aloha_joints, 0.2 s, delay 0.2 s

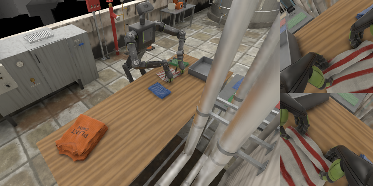R joints 52 28 -66 86 52 -73 47, 497 -84 27, -37 11 -92, 92 15 -35, 48, tips 15 15 124, 21 78 126, 4 78 126, -13 79 122, -28 81 109. L joints 74 30 -100 87 62 -53 62, 514 77 32, -29 -12 -95, -95 15 27, 44, tips 15 -17 124, 21 -76 125, 4 -76 125, -13 -76 122, -27 -78 110. Torso joints 462. Base. Camera 1288 -1254 1113, -54 49 -68, 70 71 -4
[1.294, 0.525, -1.739, 1.512, 1.080, -0.920, 1.084, 0.46, 0.015, -0.017, 0.124, 0.021, -0.076, 0.125, 0.004, -0.076, 0.125, -0.013, -0.076, 0.122, -0.027, -0.078, 0.110, 0.908, 0.489, -1.153, 1.501, 0.901, -1.279, 0.816, 0.50, 0.015, 0.015, 0.124, 0.021, 0.078, 0.126, 0.004, 0.078, 0.126, -0.013, 0.079, 0.122, -0.028, 0.081, 0.109, 0.462, 0.000, 0.000, 0.000]

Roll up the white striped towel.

[1.280, 0.549, -1.745, 1.572, 0.958, -0.904, 1.169, 0.36, 0.015, -0.023, 0.124, 0.021, -0.073, 0.125, 0.004, -0.075, 0.125, -0.013, -0.071, 0.122, -0.027, -0.073, 0.110, 0.874, 0.522, -1.162, 1.583, 0.803, -1.234, 0.872, 0.33, 0.016, 0.029, 0.122, 0.021, 0.070, 0.124, 0.004, 0.073, 0.124, -0.013, 0.072, 0.122, -0.028, 0.074, 0.109, 0.462, 0.000, 0.000, 0.000]
